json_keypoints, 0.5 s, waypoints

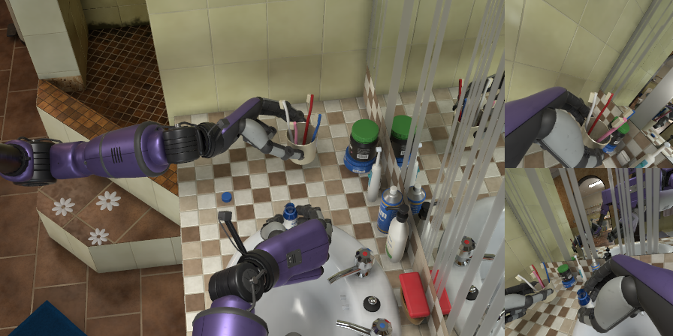R 797 287 1035, -1 78 -62, 100 3 2, 27, tips 26 54 217, 41 107 220, 11 108 219, -18 75 98, -39 73 89. L 855 569 992, 86 -22 -47, -23 -97 2, 70, tips 27 -32 218, 42 -130 220, 11 -128 219, -18 -75 98, -39 -73 89. Camera 651 -658 2458, 4 61 -79, 99 -11 -4
{"right": {"points": [797.9, 193.1, 1110.4, 773.3, 286.1, 1034.9, 820.7, 287.5, 1036.1], "thumb": [25.8, 54.0, 217.4], "index": [40.9, 107.0, 219.6], "middle": [11.0, 108.4, 219.3], "ring": [-17.9, 75.2, 97.9], "little": [-39.0, 73.5, 89.1]}, "left": {"points": [752.4, 594.4, 1048.7, 844.5, 524.7, 993.1, 865.5, 612.4, 991.1], "thumb": [26.8, -32.3, 217.7], "index": [41.8, -129.8, 219.5], "middle": [11.2, -127.7, 219.3], "ring": [-17.6, -75.3, 97.8], "little": [-38.6, -73.3, 88.7]}}

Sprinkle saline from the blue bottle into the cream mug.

{"right": {"points": [706.6, 134.1, 1078.0, 693.7, 227.7, 1002.2, 726.7, 226.7, 1002.5], "thumb": [27.3, 70.1, 213.0], "index": [39.5, 98.3, 217.2], "middle": [10.2, 100.0, 216.2], "ring": [-17.6, 75.2, 98.1], "little": [-37.7, 72.6, 89.2]}, "left": {"points": [772.6, 609.5, 1044.5, 873.7, 559.2, 989.0, 881.8, 634.0, 987.2], "thumb": [28.9, -51.2, 214.7], "index": [41.2, -119.8, 217.5], "middle": [10.3, -119.3, 217.1], "ring": [-17.9, -75.8, 97.5], "little": [-37.8, -73.3, 88.6]}}
